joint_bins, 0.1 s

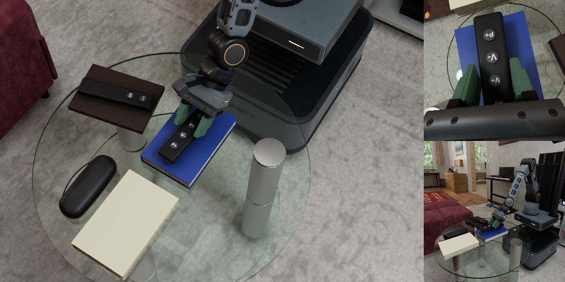R joints -10 24 121 48 -12 143, 567 56 74, 69 -4 -72, -7 -100 -1, 43. Torso joints 124. Camera 1111 434 1187, -42 -25 -87, -54 84 2

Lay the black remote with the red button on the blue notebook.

128 131 128 119 126 137 91 128
